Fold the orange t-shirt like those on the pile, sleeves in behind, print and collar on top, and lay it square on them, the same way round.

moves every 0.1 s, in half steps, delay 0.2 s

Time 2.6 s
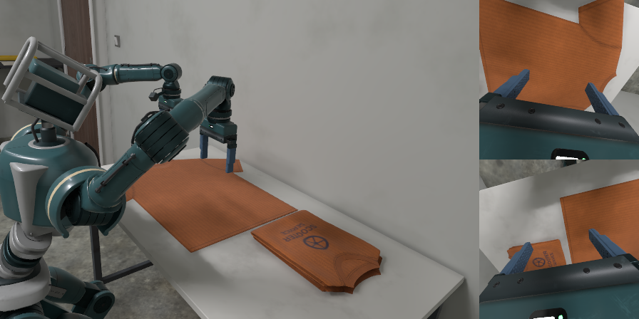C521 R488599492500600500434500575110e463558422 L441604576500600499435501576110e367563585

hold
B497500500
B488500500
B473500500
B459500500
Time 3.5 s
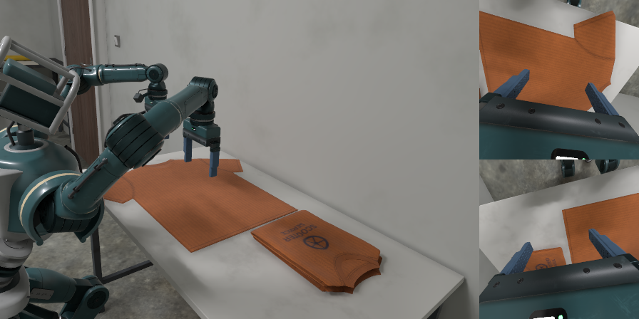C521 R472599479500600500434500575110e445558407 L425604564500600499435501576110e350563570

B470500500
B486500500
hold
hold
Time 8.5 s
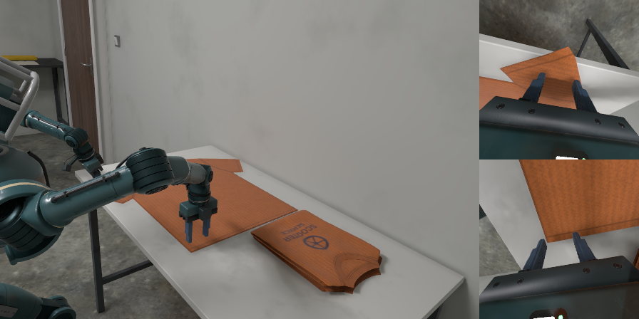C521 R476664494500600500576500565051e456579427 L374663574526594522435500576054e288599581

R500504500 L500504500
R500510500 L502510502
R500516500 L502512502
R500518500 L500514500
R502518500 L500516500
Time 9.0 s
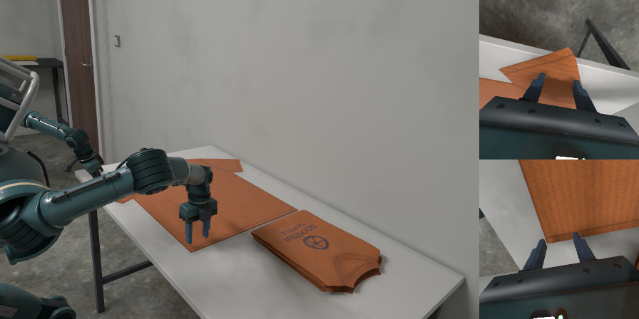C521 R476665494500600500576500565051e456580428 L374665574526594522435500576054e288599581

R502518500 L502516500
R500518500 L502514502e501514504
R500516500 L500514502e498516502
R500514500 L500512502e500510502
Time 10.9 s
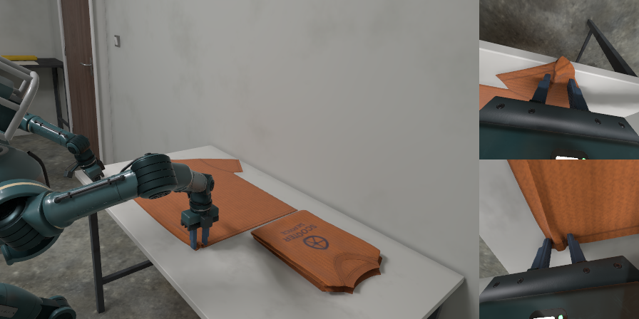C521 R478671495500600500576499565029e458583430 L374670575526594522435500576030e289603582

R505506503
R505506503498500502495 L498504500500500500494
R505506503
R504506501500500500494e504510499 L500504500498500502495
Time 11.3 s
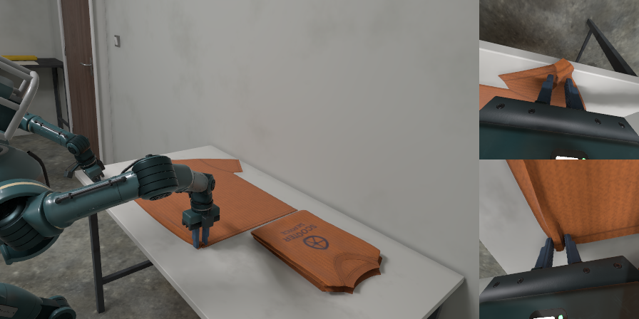C521 R479671496501600500576499565019e458584430 L374670574526594522435500576019e290603582

R505506503500500500500e506514499 L500504500
R505506503498500502494 L498504500500500500494
R507506505500500500494 L498504500500500500494
R507506503
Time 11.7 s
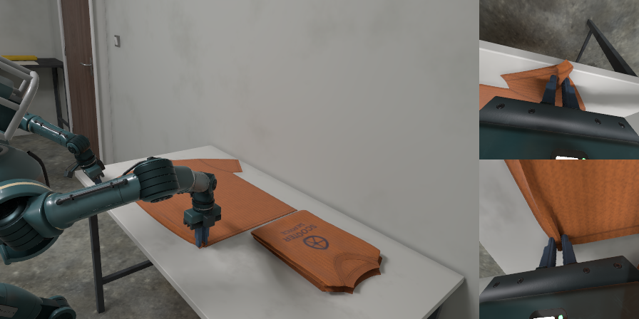C521 R480671497500600500576500565008e459586431 L374670575526594522435500576009e290603582

R507506503
L500504500
hold
hold
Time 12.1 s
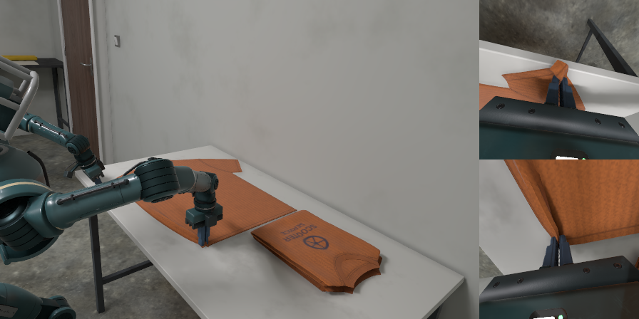C521 R481671498500600500576499565004e459587432 L374670575526594522435500576005e289603582

hold
R497500496 L497498496498500502500
R493494493e502500487 L495490493497500505500
R490488490 L492484489497500505500
R488484490 L489482488497500505500
R488488490 L489486488495500507500
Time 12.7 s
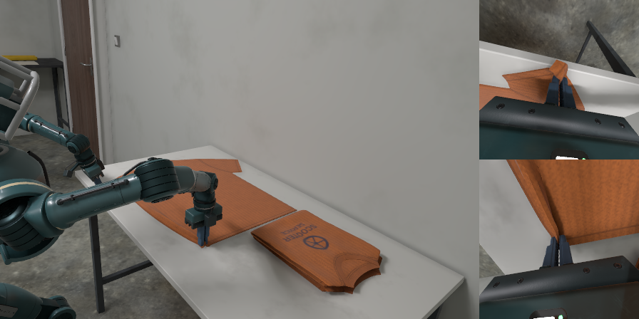C521 R480671497500600500576500565004e459586430 L374669574525595521435500576005e289602582

R486492489 L488488488495500507500
R483496487 L485490487495500507500
R481496485 L483492485493500507500
R480498483 L483496485492500510500
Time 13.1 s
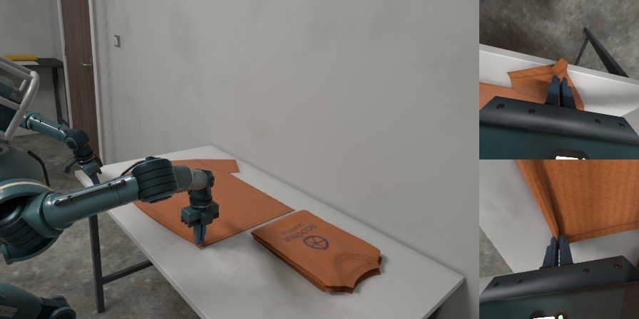C521 R477668494500600500576500565004e458584427 L372666571521596518435500576005e289601582

R480498483 L480496483492498510500
R480498481 L478496482494498509500
R478498480 L476496482494500509500
R476498482 L478496480492500510500
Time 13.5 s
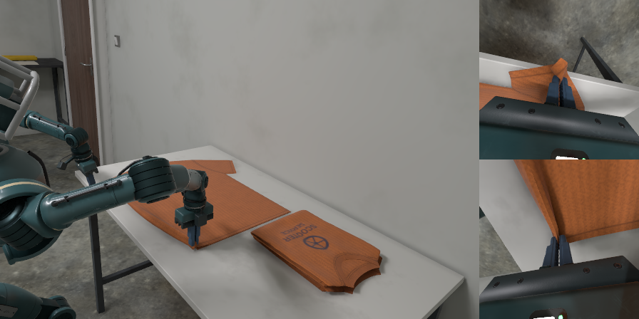C521 R473667490501600500576499565004e458582422 L367664567514598512435500576005e288601581

R476500480 L478496480492500512500
R476500480498500502500 L476496480492500512500
R474498481 L474496481492500510500
R473498479 L474498481492500510500
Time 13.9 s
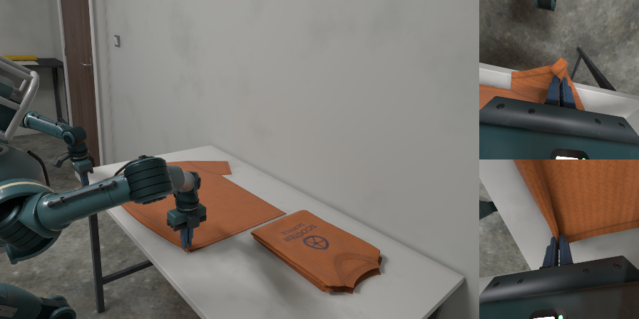C521 R467667486500600500576500565004e457580418 L362663562506600506435499576005e287601581

R473500479 L475500478492500510500
R475500478500500500500 L475498478492500510500e493496497
R476500480 L474498481494500509500e493498497
R476500480 L476498480493500507500e493502497
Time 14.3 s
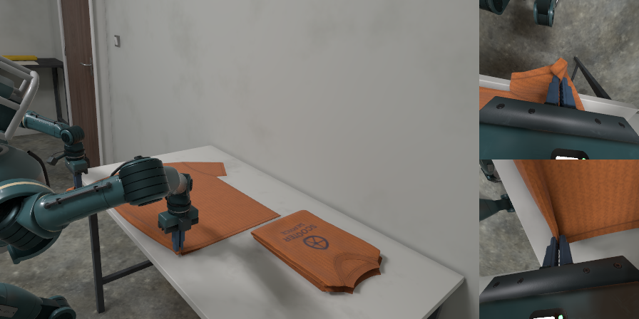C521 R462667482500600500576500565004e456579414 L357663558500600500435500576005e286601581

R476500480 L478500480493500507500e493498497
R478500482 L478500482495500507500e493498497
R479500484 L479500484495500507500e494506499
R481500485e499502484 L481500485495500507500e494504499
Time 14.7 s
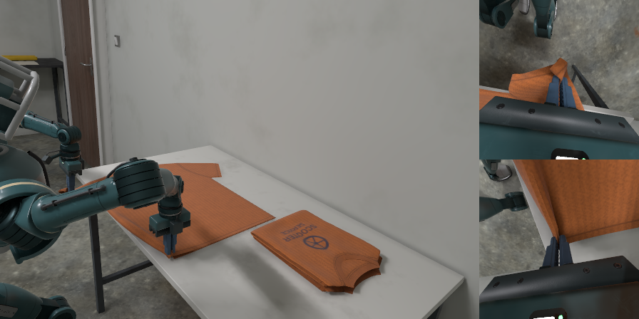C521 R456667476500600500576500565004e455579408 L351663553493600494435500576005e284601580

R486500489 L485500487495500505500
R493500493 L493500493
hold
R498500498
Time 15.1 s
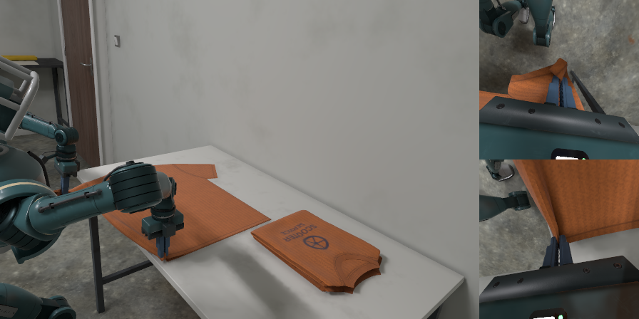C521 R453667474500600500576500565004e454579406 L348663550490599491435500576005e283602580

L500500500
R500500500
hold
hold
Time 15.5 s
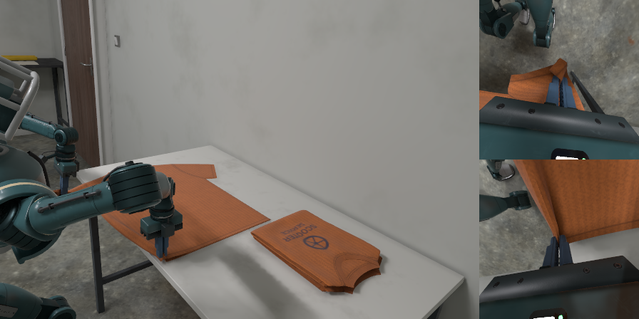C521 R453667473500600500576500565004e454579406 L348663550490599491435500576005e283602580

R502498502 L503490504500500502500
R502496502 L507482505
R502494502498500502500 L511478506498500502500
R505492503 L512476510
R505492505498500502500 L514474511498500502500
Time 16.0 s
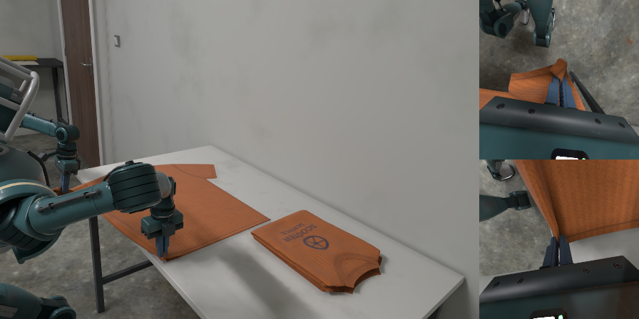C521 R453666474499600499576501565004e454579406 L349659551488599490435500576004e285600580

R505492503496500503500 L514474511498500502500
R505494503496500503500 L517472513498500502500
R505494505498500502500 L519470515498500502500
R507492505498500502500 L521470516498500502495
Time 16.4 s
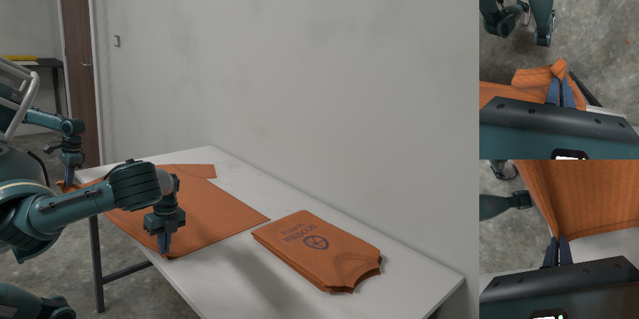C521 R454664475497600497576504565004e454578407 L352653553487599489435500576004e288597581

R507490505498500502500 L522472520496500503500
R507490507497500505500 L525470522496500503500
R507490507 L527470523499500504500
R509492506496500503500 L531472525499500504500e533478502
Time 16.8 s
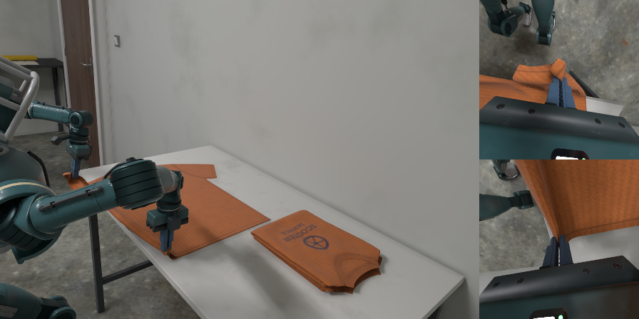C521 R456662476495600496576507565004e454578409 L357646558485598486435501576003e292594581

R509492506496500503500 L534474526e533476500
R510494508497500505500 L534478528498500502500
R510494508 L534482530497500505500
R512494510498500502500 L539484533
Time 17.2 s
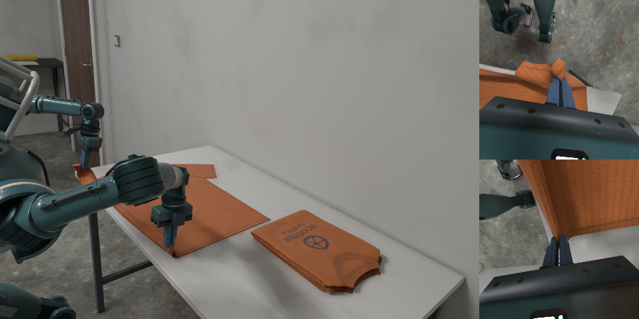C521 R457661477493600493576510565004e455577411 L363641563483597485435500576003e298590581

R512496510496500503500 L541486533498500502500
R512496508497500505500 L541486535498500502500
R512496508497500505500 L544490536498500502500
R512498510496500503500 L541492535499500504500e548490495
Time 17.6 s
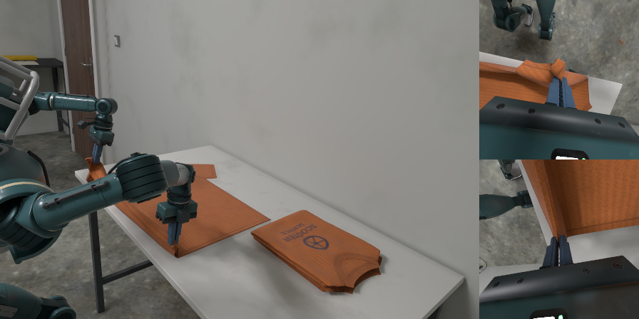C521 R460659479490599491575513564004e455578414 L372637570480596483435500576003e307588582

R512500510496500503500 L541496535499500504500e549490492
R512500510 L541500535498498502500
R512500510498500502500 L541504533498500502500
R512502510497500505500 L541508533498500502500
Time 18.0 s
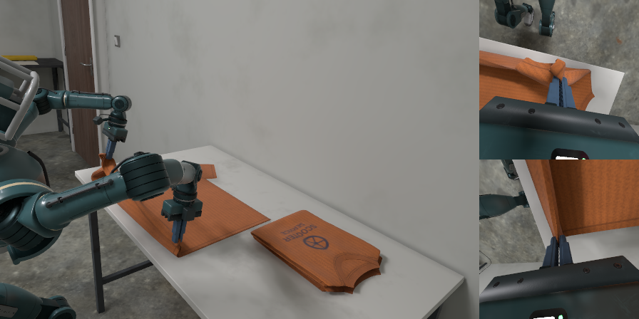C521 R463659482487599489575517564004e456579419 L382636579477595481435500576003e321586581

R512504508497500505500 L541510533498500502500
R512504508496500503500 L537510532498500502500
R510504508 L534512528498500502500
R508504509498500502500 L532514526498500502500
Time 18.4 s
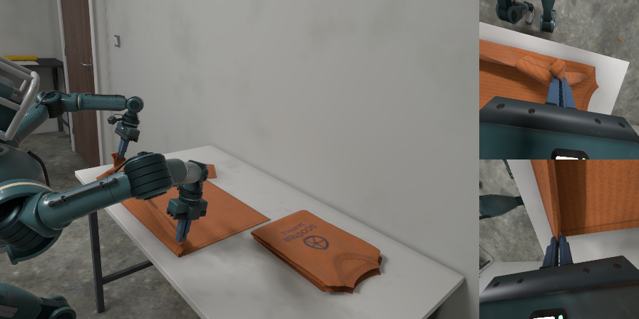C521 R465660484484598487574521564004e457580423 L391638587475594479435500576003e332589579

R509504506499500504500 L529514525498500502500
R507504505496500503500 L529516523498500502500
R507504505 L527516521
R507504505498500502500 L522516520500500502500
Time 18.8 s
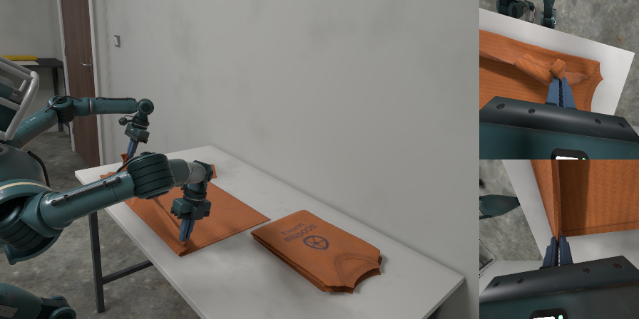C521 R467660485482597485574523563004e457581425 L397640592474594477435501576003e340591578

R507506505 L520518517500500502500
R505506505498500502500 L517518515500500502500
R503504504 L515514513498500502500
R502502502 L510508508
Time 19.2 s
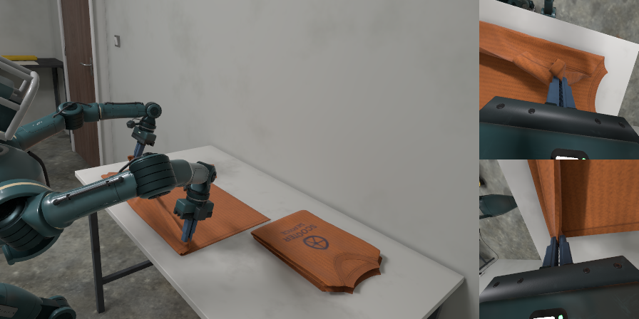C521 R468662487481597484574525563004e457582428 L402644596472593476435500576003e350596574

hold
hold
hold
hold
hold
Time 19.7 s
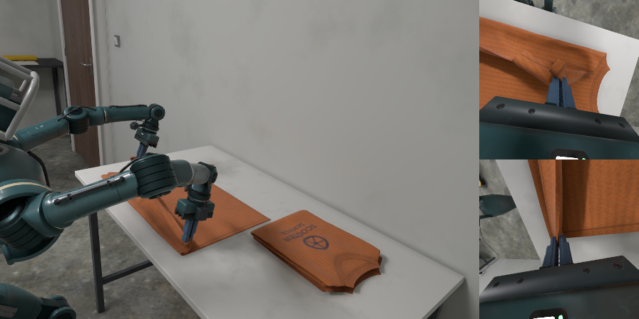C521 R469662487481597483574525563004e458583429 L404646597471593475435500576003e355599571

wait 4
R498500498 L498500498 B501500500
R497500496 L495500497 B503500500
R495500497 L495500495 B504500500
R493500495 L493500495e483486505 B505500500
R490500492 L491500494 B506500500
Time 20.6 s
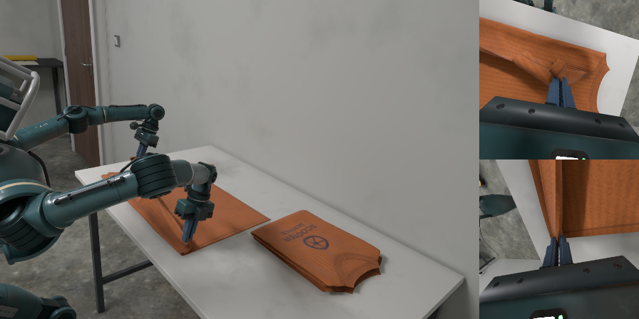C521 R469662487481597483574525563004e458582429 L403646597471593475435500576003e354598573

R488500490 L488500490 B507500500
R488500488 L488500488 B508500500
R485500487 L486498489 B510500500
R483500487 L483500487 B511500500
